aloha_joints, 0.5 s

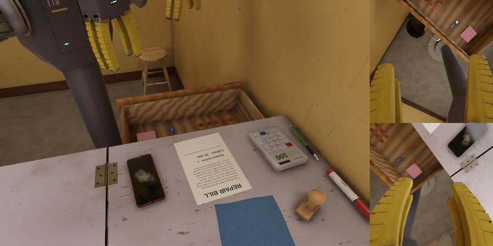R joints 112 31 -86 123 -109 112 -132, 445 -89 417, 12 2 -99, 15 -99 0, 63. L joints -28 136 48 132 -77 85 -131, 378 235 434, 0 0 -100, 15 -99 0, 110. Camera 883 -385 670, -47 57 -68, 78 63 -1
[-0.482, 2.376, 0.846, 2.299, -1.349, 1.484, -2.279, 1.00, 1.962, 0.540, -1.498, 2.148, -1.901, 1.950, -2.301, 0.57]

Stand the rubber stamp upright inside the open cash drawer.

[-0.333, 2.385, 0.872, 2.148, -1.268, 1.725, -2.505, 1.00, 1.886, 0.501, -1.619, 1.955, -2.130, 1.768, -2.383, 0.57]
